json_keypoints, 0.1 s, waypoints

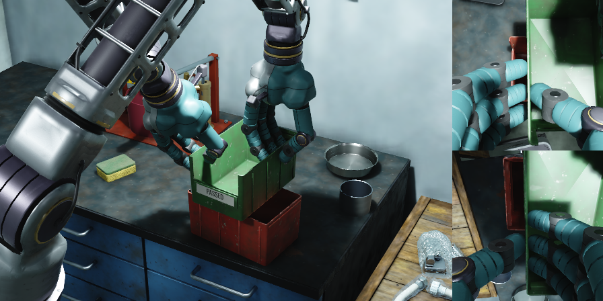R 733 -340 1110, 2 1 -100, 20 98 1, 0, tips 0 -15 231, 37 11 234, 0 11 234, -37 12 234. L 662 -177 1103, 50 -10 -86, -20 -98 0, 0, tips 0 16 231, 37 -11 234, 0 -10 234, -37 -9 234. Camera -675 -873 1985, 78 37 -50, 42 -91 -1
{"right": {"points": [730.6, -341.1, 1229.6, 730.8, -349.9, 1109.5, 734.7, -330.3, 1109.8], "thumb": [0.0, -15.1, 231.3], "index": [36.8, 10.9, 234.2], "middle": [0.0, 11.3, 234.3], "ring": [-36.8, 11.6, 234.4]}, "left": {"points": [601.8, -164.8, 1206.1, 660.0, -186.8, 1103.0, 664.1, -167.2, 1103.0], "thumb": [0.0, 16.2, 231.2], "index": [36.8, -11.1, 234.5], "middle": [0.0, -10.2, 234.2], "ring": [-36.8, -9.3, 233.9]}}

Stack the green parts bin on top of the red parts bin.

{"right": {"points": [729.9, -341.1, 1218.9, 730.5, -349.9, 1098.8, 734.4, -330.3, 1099.0], "thumb": [0.0, -3.3, 226.3], "index": [36.9, 5.6, 232.2], "middle": [0.0, 5.7, 232.2], "ring": [-36.9, 4.8, 231.5]}, "left": {"points": [601.6, -165.3, 1196.3, 659.6, -186.8, 1093.0, 663.8, -167.3, 1093.2], "thumb": [0.0, 5.0, 226.3], "index": [36.9, -4.8, 232.1], "middle": [0.0, -4.9, 232.2], "ring": [-36.9, -5.5, 232.1]}}
